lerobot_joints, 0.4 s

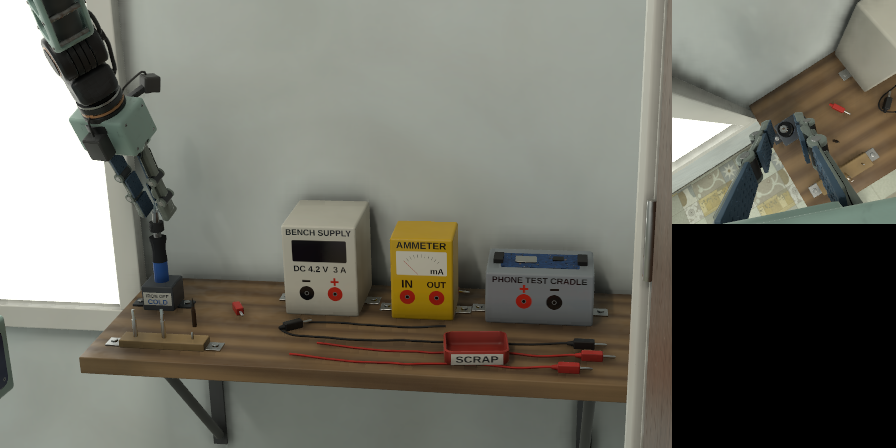R joints 8 40 18 98 -50 25 -122, 669 17 164, 44 -11 -89, -22 -98 1, 30. Torso joints 413. Base. Camera -754 -712 664, 90 28 -33, 29 -96 -4
{"j1.pos": 7.9, "j2.pos": 40.5, "j3.pos": 17.7, "j4.pos": 97.5, "j5.pos": -49.8, "j6.pos": 25.1, "j7.pos": -121.8, "grip.pos": 22, "t1.pos": 413.1, "forward.pos": 0.0, "left.pos": 0.0, "turn_left.pos": 0.0}

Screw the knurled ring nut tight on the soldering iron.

{"j1.pos": 16.1, "j2.pos": 50.3, "j3.pos": 31.2, "j4.pos": 79.3, "j5.pos": -36.5, "j6.pos": 49.0, "j7.pos": -143.1, "grip.pos": 22, "t1.pos": 413.2, "forward.pos": -0.2, "left.pos": 0.1, "turn_left.pos": 0.0}
